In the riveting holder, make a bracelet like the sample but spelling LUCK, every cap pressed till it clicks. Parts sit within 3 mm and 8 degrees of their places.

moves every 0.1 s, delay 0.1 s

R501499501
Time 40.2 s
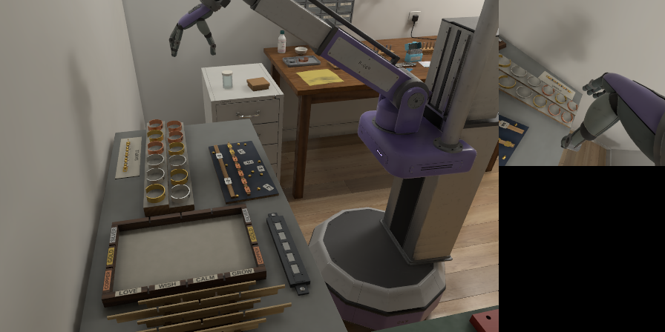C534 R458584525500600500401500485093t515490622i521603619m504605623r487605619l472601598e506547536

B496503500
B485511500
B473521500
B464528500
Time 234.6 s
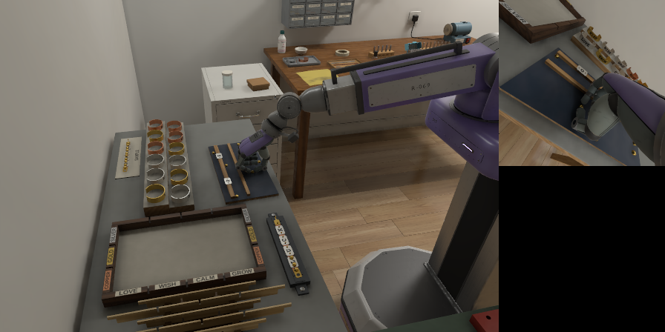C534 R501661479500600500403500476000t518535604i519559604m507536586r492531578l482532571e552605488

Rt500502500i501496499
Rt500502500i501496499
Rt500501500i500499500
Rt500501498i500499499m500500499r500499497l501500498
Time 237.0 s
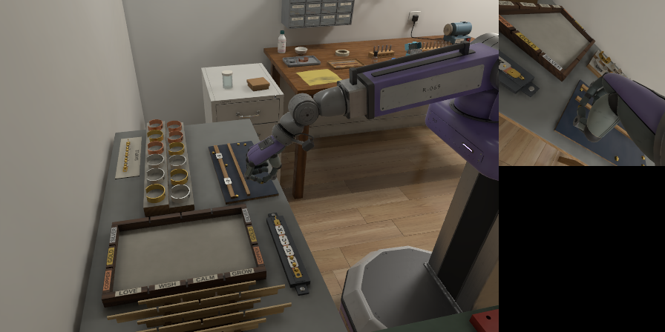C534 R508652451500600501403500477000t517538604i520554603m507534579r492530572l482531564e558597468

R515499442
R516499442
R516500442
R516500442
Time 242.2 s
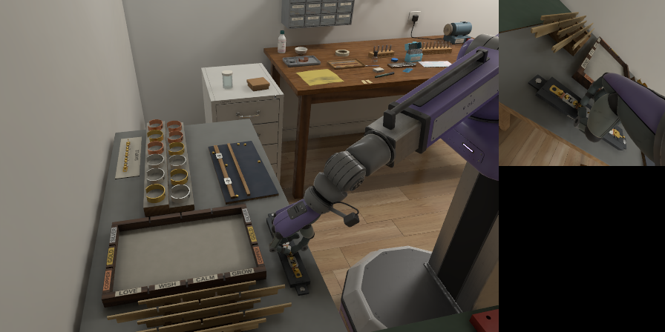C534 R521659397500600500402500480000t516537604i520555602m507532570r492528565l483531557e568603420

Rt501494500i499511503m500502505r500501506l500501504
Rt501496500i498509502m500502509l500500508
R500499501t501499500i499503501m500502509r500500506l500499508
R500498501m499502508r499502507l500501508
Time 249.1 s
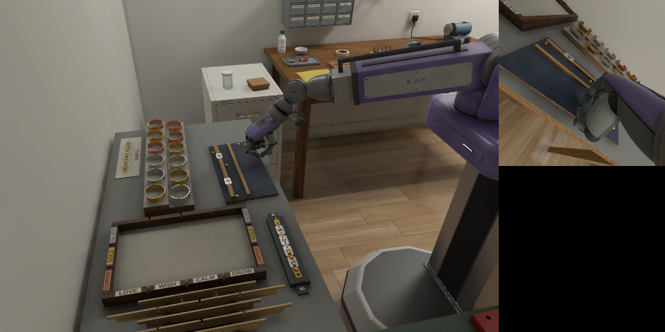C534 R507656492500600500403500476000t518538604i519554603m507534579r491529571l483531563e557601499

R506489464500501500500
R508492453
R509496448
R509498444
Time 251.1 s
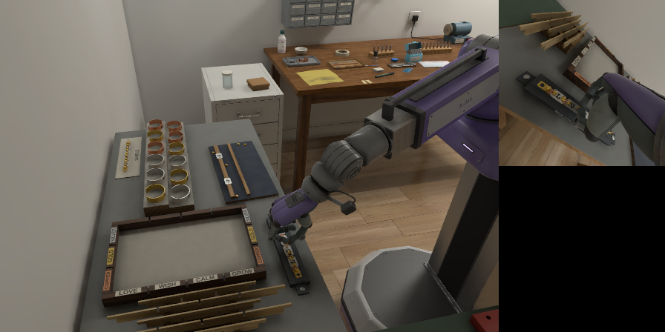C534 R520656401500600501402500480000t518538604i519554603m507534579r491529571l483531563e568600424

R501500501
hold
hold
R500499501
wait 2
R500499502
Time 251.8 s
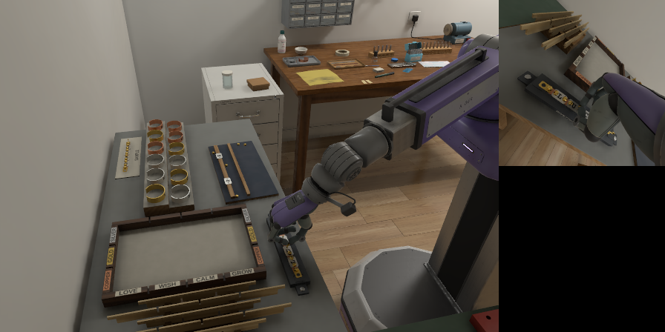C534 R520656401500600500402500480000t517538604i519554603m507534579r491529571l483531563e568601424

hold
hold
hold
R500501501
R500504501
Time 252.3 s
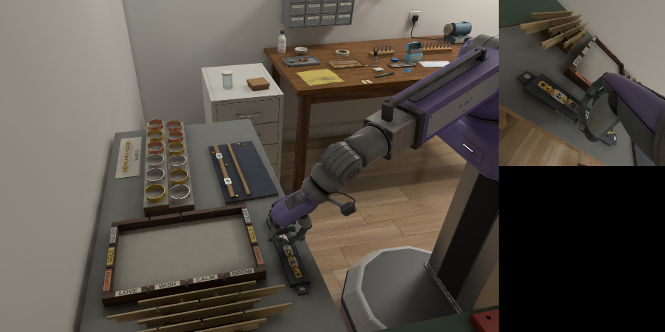C534 R520656402500600500402500480000t517538604i519554603m507534579r491529571l483531563e568601424

R500505501
R500505501
hold
hold
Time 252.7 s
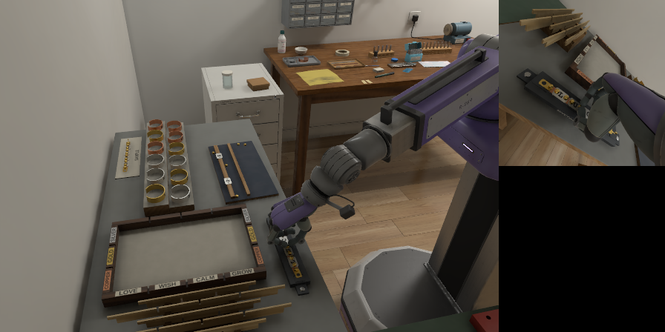C534 R520659401500600500402500480000t517538604i519555603m507534579r491529571l483531563e567603424

hold
hold
R501502501t501508495i501493496
R501505501t502514491i503488492m500499499r500500497l501500500
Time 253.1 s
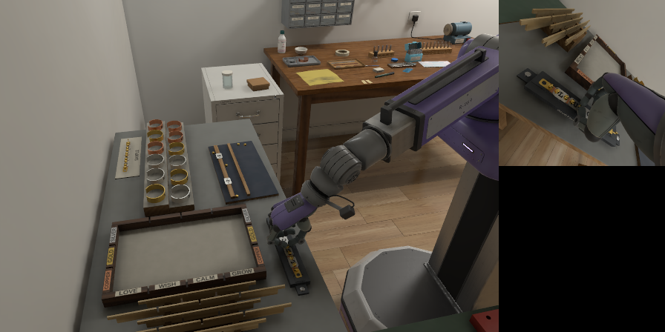C534 R520659401500600500402500480000t517538604i519555603m507534579r491529571l483531563e567603424

R500507501t503520485i504483486m500499496r500500496l501500498
R500509502r500499496l501500497
R500511502m500499496r500499496l501500497
R500512501t503519487i504482486m500499496r500500496l501500497
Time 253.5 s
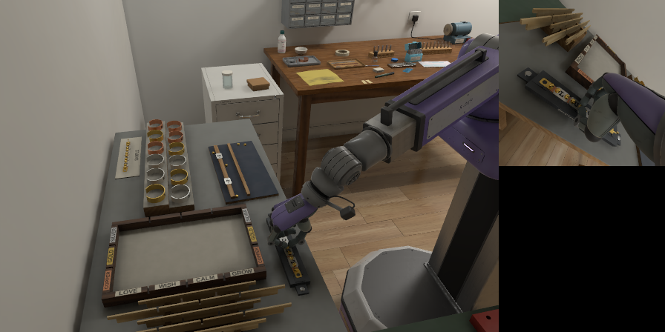C534 R520659402499600500402499479000t517538603i520555603m507533576r492529569l483531561e567604424

R500512501m500499496r500500496
hold
R499509501
R499505501m500500498r500500497l500500499
R500502501
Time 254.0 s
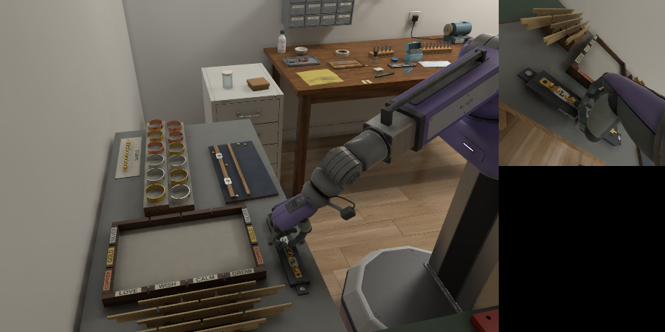C534 R521659402499600500402499480000t517539603i520555602m507532571r492528565l483531558e567604424

R500500501
hold
hold
hold
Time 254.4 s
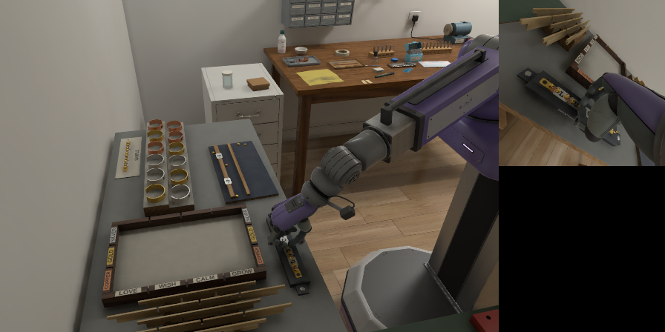C534 R520659401500600500402500480000t517539604i520555603m507532570r492528564l482531556e568603424

Rt502510494i502490493
Rt500500499i500500499r500500501
Rt500499500i500501500r500500501
Rr500500499
Rt500498500i500501501r500500499
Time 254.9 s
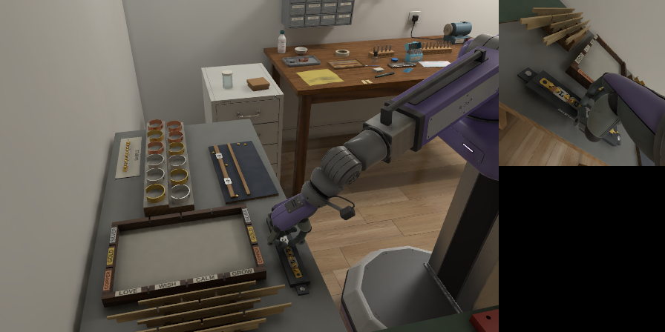C534 R520659401500600500402500480000t517538603i520555603m507532570r492528564l483531557e568603424

Ri500502501
Rt500494501i499506502m500500501r500500501l500500501
Rt500494501i498511503m500501508r500500503l500500502
Rt501496500i498511502m500502509r499502509l500500509
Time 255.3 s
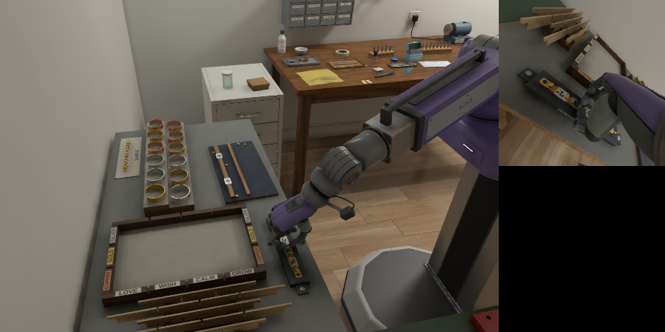C534 R520659402500600500402500480000t517534604i519558604m507532570r492528565l482531557e568603424

Rt501499500i499505501m500502509r499501507l500500506
R500498501i500499500m500502506l500501509
R500496501m500503505r500501503
R500494501m500501503r500501503l500501506
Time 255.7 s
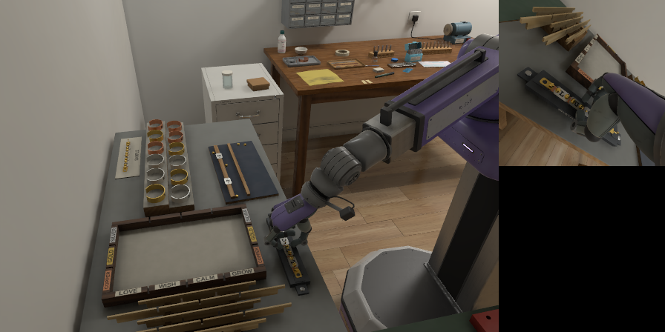C534 R520659401500600500402500480003t518532604i518565605m507534581r492529573l482531565e568603424

R500492501m499501503r500501503
R499489507r500501503
R497485517499499500500m500501503l500501502
R494485532499498500500
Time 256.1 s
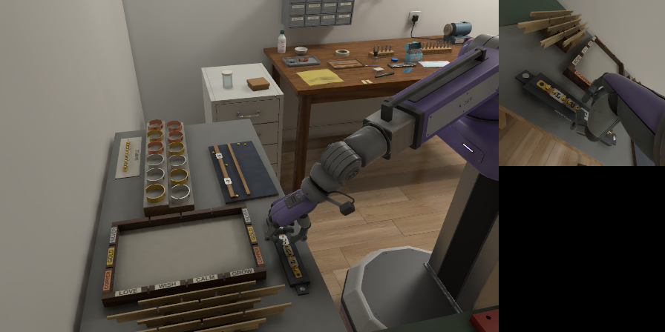C534 R520656403500600500402500479003t518532604i518564605m506536584r492531577l482532570e567601425

R491488545500497500500
R490493554500497500500m500500501
R489496557500497500500
R488498558500497500500
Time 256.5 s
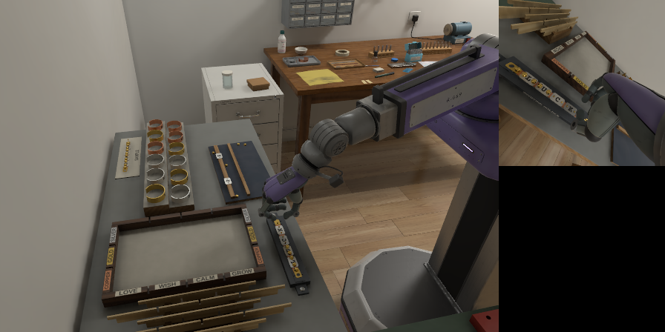C534 R517652420500600499403500476003t518532604i518564605m507536586r492531578l482532570e565597439

R488500558
R489500557501498500500
R489500557501497500500
R489499557
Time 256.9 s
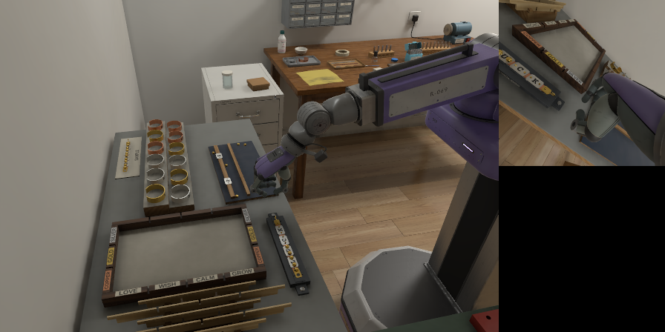C534 R512652442500600500404500472003t518532604i518564605m507536587r492531578l482532570e562597458

R488499558500498500500
R488499558500498501500
R488500558501497501500
R489500557501497500500
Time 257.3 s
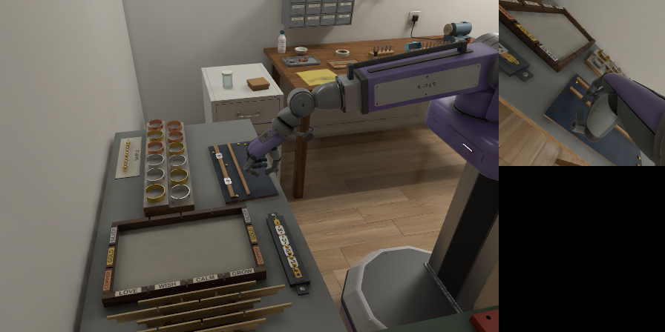C534 R507652465500600499405499469003t518532604i518564605m507536587r492531578l482532570e558597476

R489499557501497500500
R488499557
R488499557500498500500
R489500557500498500500
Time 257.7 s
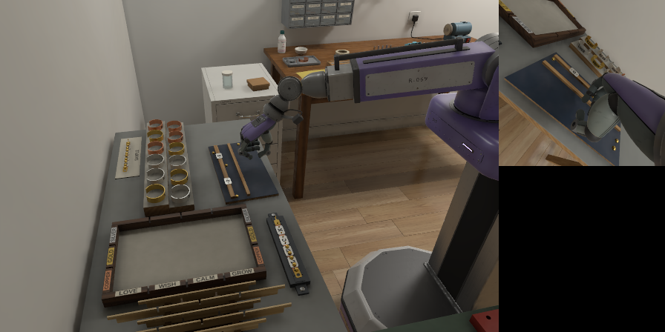C534 R503652487500600500406500466003t518532604i518564605m507536587r492531578l482532570e553597495

R489500557501497500500
R489503555501497500500
R489506552
R491510543500498500500
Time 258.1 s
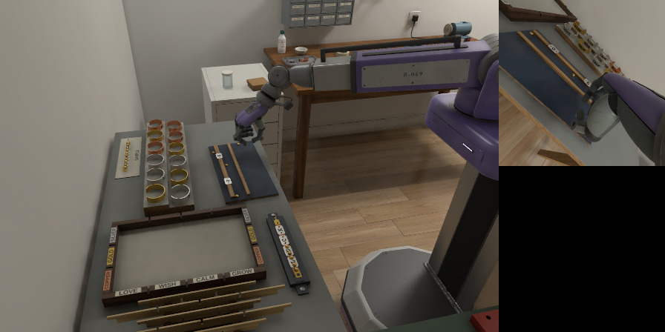C534 R498653509500600500408500462003t518532604i518564605m507536587r492531578l482532570e547598514

R494512531500498500500
R497511518501498500500
R499508508
R500504503
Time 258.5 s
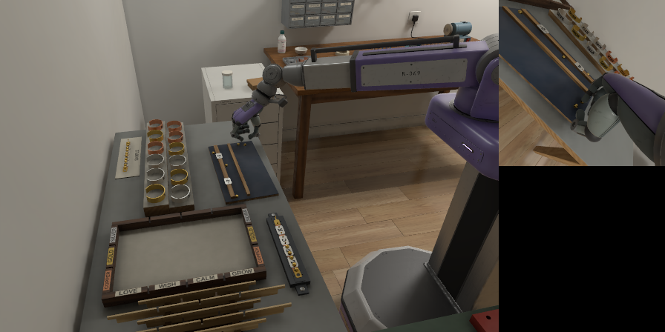C534 R496657520500600500409500459003t518532604i518564605m507536587r492531578l482532570e543602526

R501502501500500500500
R501500500
hold
hold
hold
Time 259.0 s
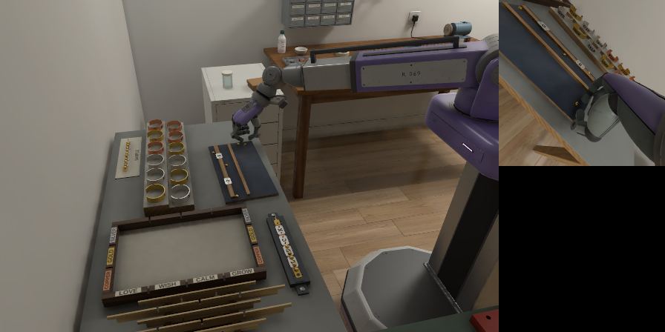C534 R496658521500600500409500459003t518532604i518564605m507536587r492531578l482532570e543603527

hold
R501499499
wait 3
R499503496
R498506493
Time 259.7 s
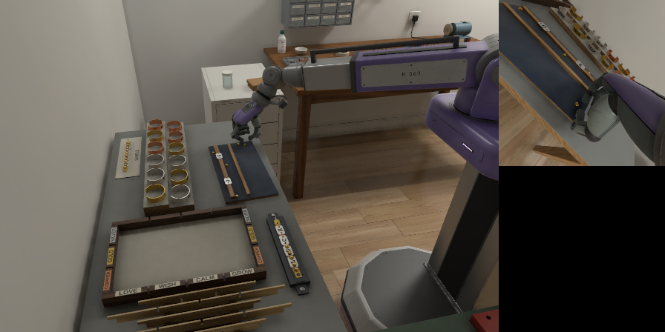C534 R496658520500600500409500459003t518532604i518564605m507536587r492531578l482532570e543603526

R498507494
R499505498
hold
hold
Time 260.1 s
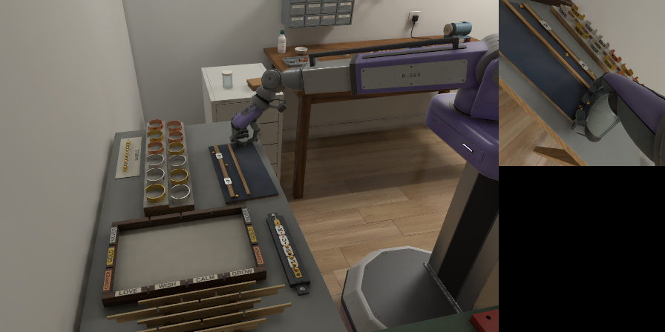C534 R495661518500600500409500459003t518532604i518564605m507536587r492531578l482532570e542605525

hold
Rt500503500i500496499
Rt500505500i501495499
Ri501495499
Ri501495499
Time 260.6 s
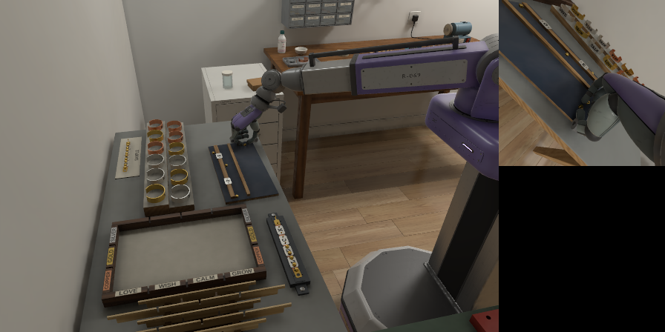C534 R495661518500600500409500459000t518534604i518561605m507536586r492531578l482532570e542605525

Rt500502500i501495499
Ri501495499
Rt500502500i500496499
Rt500499499i500499499
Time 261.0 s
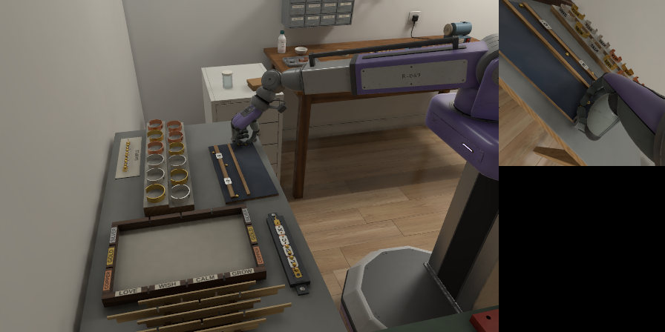C534 R495661518500600500409500459000t518537604i520555603m507536586r492531578l482532570e542605525

Rt500501498i500498498m500499498r500499497l501500498
Rm500498496r500499496l501499497
Rt500503499i500498499m500498496r500499496l501499496
Rm500498496r500499496l501499496
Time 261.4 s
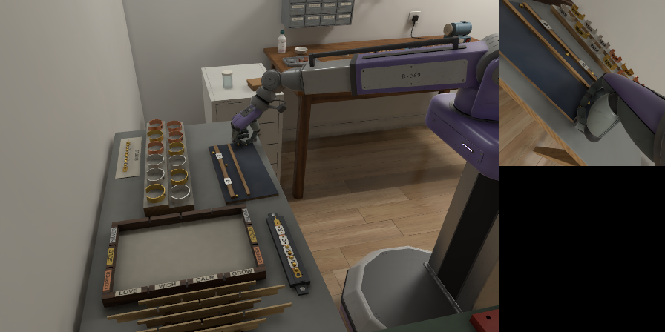C534 R495661518500600500409500459000t517537604i520554603m507535585r492531576l482532569e542605525

R501497500m500499496r500499496l501500497
R500495500
R500492500m500500497r500500497
R500489500
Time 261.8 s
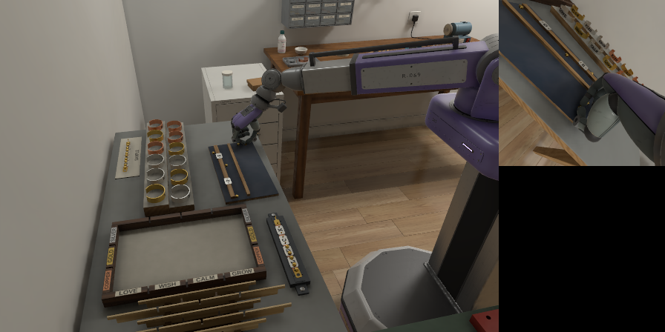C534 R495660518500600500409500459000t517538604i519554603m507534580r492530572l483531564e542605525

R501489500
hold
hold
hold
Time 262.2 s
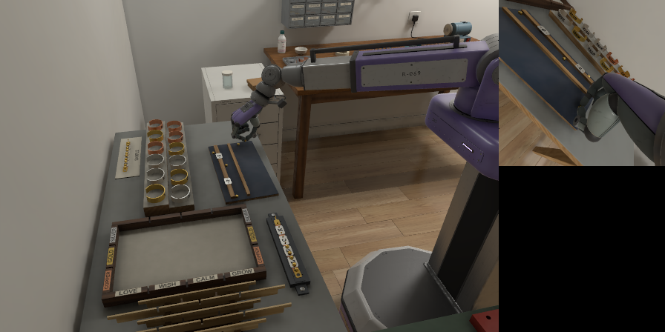C534 R495657518500600500409500459000t517538604i519554603m507534578r492530571l483531564e542602525

R502495496500501500500
R503490489500502500500
R506487476500502500500
R508489464500502500500
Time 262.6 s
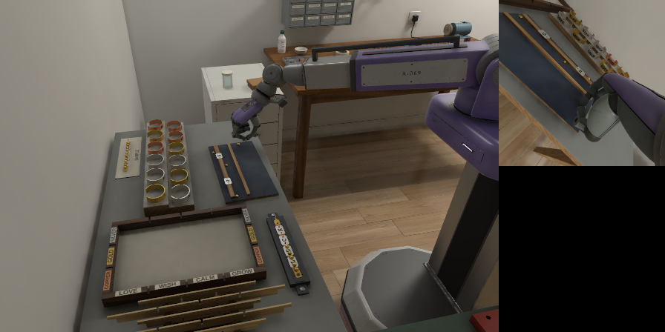C534 R496655516500600500408500461000t517538604i519554603m507534578r492530571l483531564e543601523

R511492453500503500500
R512495446
R513498444500503500500
R513499444
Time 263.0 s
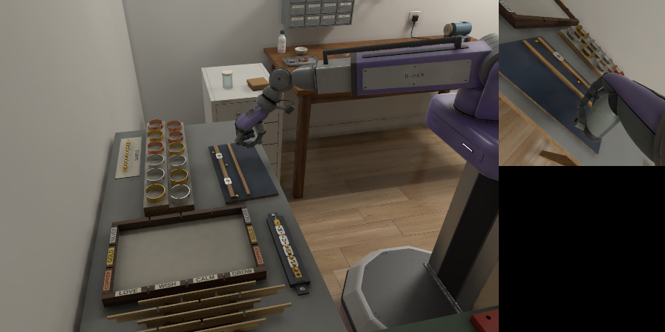C534 R500652497500600500407500464000t517538604i519554603m507534578r492530571l483531564e547598508

R513499444499503500500
R514499444499503500500
R514500444
R513500444500502501500
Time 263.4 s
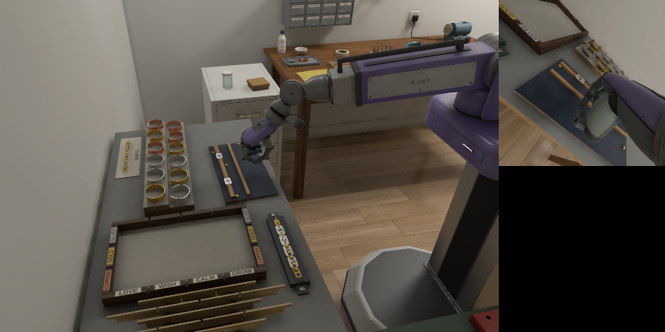C534 R505652475500600500405500468000t517538604i519554603m507534578r492530571l483531564e553597489

R512499445499502501500
R513499444499503500500
R513499444499503500500
R513500444
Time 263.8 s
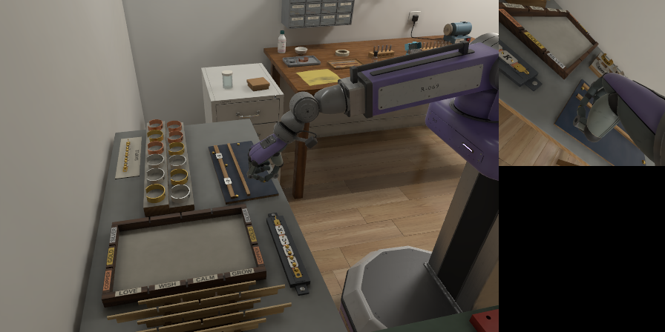C534 R509652453500600500404500471000t517538604i519554603m507534578r492530571l483531564e559597470

R513499445499502500500
R513499444499503500500
R513499444500503500500
R513500445500502500500
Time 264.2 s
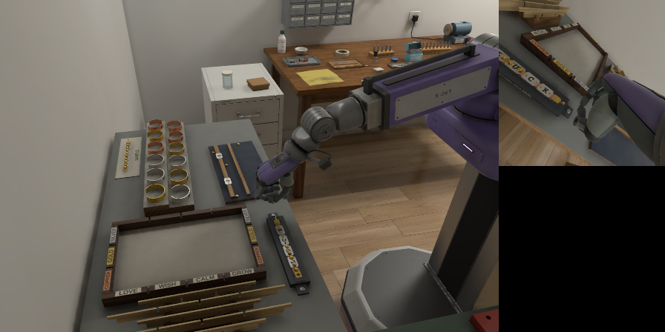C534 R514652430500600500403500475000t517538604i519554603m507534578r492530571l483531564e563597452

R513502448499502500500
R512505452499502500500
R509507462499503500500
R506508474
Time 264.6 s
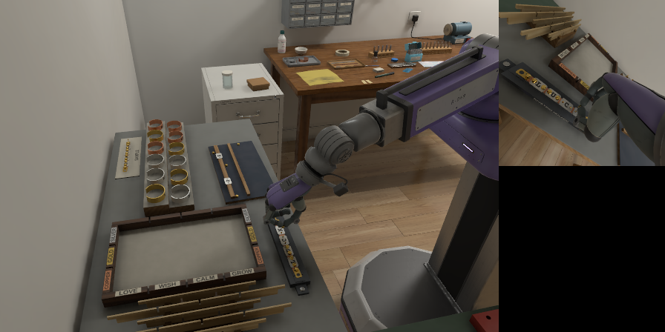C534 R519653410499600500403500477000t517538604i519554603m507534578r492530571l483531564e567598434

R503507487
R502505495
R501502500500501500500
R500500501
